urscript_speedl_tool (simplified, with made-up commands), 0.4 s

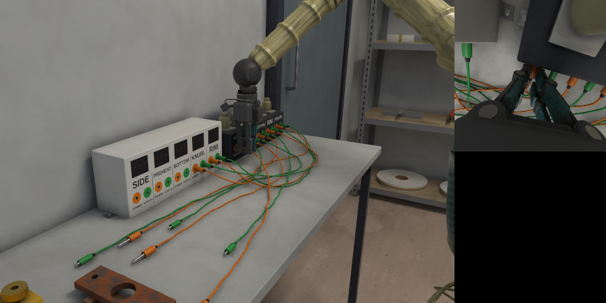R 59 378 1176, 0 100 1, 54 -1 84, 12. Camera 433, 0 32 95, 100 1 0

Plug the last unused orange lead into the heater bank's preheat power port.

speedl(in_tool([0.020, 0.000, 0.000, 0.00, 0.00, 0.00]), a=5)
rq_move(255)
